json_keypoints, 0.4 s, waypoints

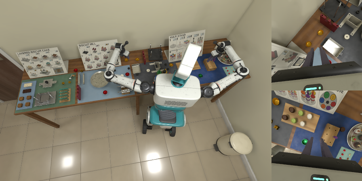R 529 -412 969, 11 7 -99, 46 -89 -1, 32. L 505 457 964, 33 -18 -93, -47 -88 0, 26. Base. Camera -494 247 2175, 45 6 -89, 10 -100 -2
{"right": {"points": [515.3, -420.8, 1087.9, 516.7, -389.1, 969.2, 541.0, -435.5, 968.7]}, "left": {"points": [465.9, 478.1, 1075.3, 494.5, 436.5, 964.1, 516.1, 476.6, 963.9]}, "base": [0.0, 0.0, 0.000]}

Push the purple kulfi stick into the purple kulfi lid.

{"right": {"points": [576.8, -504.9, 1078.9, 589.1, -475.1, 960.4, 600.6, -526.2, 960.3]}, "left": {"points": [466.0, 478.2, 1075.5, 494.5, 436.6, 964.3, 516.1, 476.7, 964.2]}}
